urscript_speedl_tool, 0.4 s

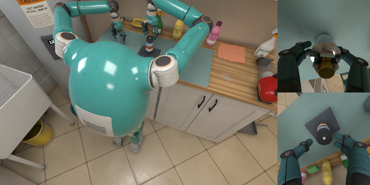R 73 586 848, 0 100 6, -65 -4 76, 58, tips 0 -38 145, 12 37 147, -12 37 147. L -150 684 961, 5 100 6, 77 0 -64, 63, tips 0 41 145, 12 -39 146, -12 -39 147. Base. Camera 1638, -1 83 56, 100 1 0

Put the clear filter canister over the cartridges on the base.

speedl(in_tool([-0.017, -0.125, -0.045, 0.00, 0.00, 0.00]), a=5) # right
rq_move(136) # right
set_thumb([0.000, 0.000, 0.000]) # right
set_index([0.000, 0.000, 0.000]) # right
set_middle([0.000, 0.000, 0.000]) # right
speedl(in_tool([0.000, 0.000, 0.000, 0.00, 0.00, 0.00]), a=5) # left
rq_move(142) # left
set_thumb([0.000, 0.004, 0.000]) # left
set_index([0.000, 0.018, 0.000]) # left
set_middle([0.000, 0.018, 0.000]) # left
set_base([0.000, 0.000, 0.000])
